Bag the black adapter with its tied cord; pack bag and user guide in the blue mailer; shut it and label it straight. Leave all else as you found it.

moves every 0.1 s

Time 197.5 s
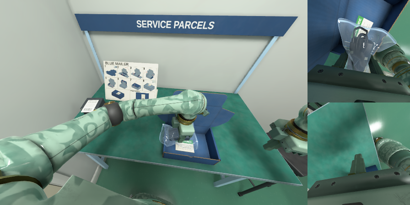C545 R619611294500600500472500404000e632566223 L533615309499600500500500400055e461578312 E516545

L543498505500517499500e541496487
L527498504501511499500
L510499502501504499500
hold
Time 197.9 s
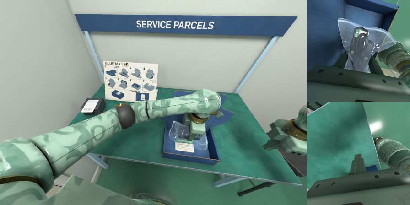C545 R619612294500600500472500404000e632566223 L543615310500600500487500401055e472577308 E516545

L498499500
L499499500
hold
hold
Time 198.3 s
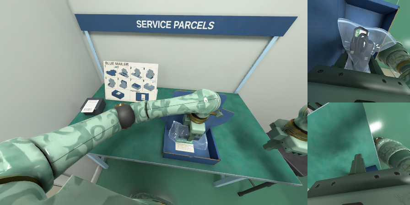C545 R619612294500600500472500404000e632566223 L543615310500600500487500401055e472577308 E516545

L505518500
L510537500500501500500
L507543500
L502540500
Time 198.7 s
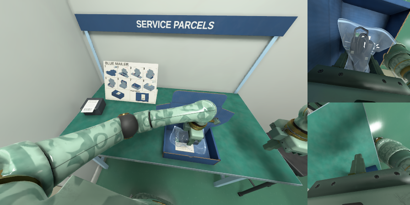C545 R619612294500600500472500404000e631566223 L545629310500600500487500401055e474584303 E516545

L499537500
L499535500
L500528500500500500500
L500520499
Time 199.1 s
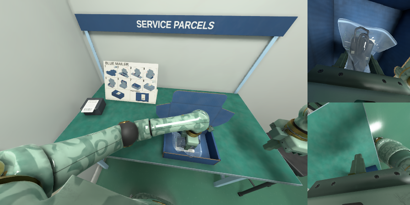C545 R619612294500600500472500404000e632566223 L546642310500600500487500401055e474590298 E516545

L500510499
L499503500500500500518
L499500500
hold
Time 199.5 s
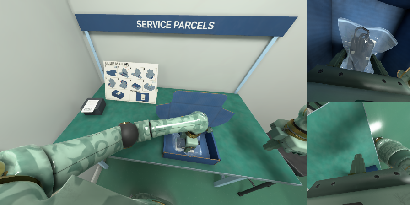C545 R619612294500600500472500404000e632566223 L546644310500600500486500401073e474590297 E516545

hold
L500498499
L500490499
L500480500
L500472500
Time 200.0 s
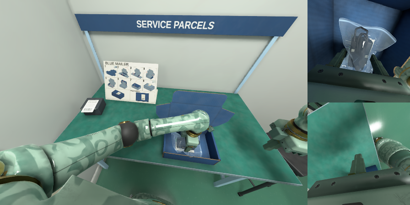C545 R619612294500600500472500404000e632566223 L546640310500600500487500401073e474589298 E516545

L500466499
L500460498
L498455498500500500496
L491454497
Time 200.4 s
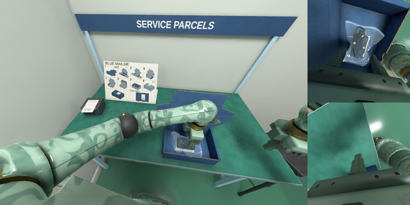C545 R619612294500600500472500404000e632566223 L545624310500600500487500401073e474582304 E516545

L482457497500500500500e486477522
L472464497500500500496e476478523
L464469498e469478524
L461471498499500501496e466476522
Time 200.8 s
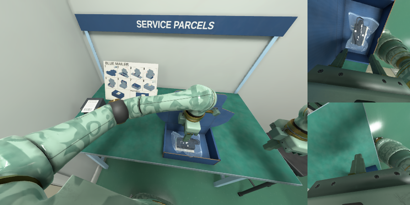C545 R619612294500600500472500404000e632566223 L535608309501600501486501401065e465573313 E516545

L463474498
L476484498499499501496
L490494499
L499499500500500501496
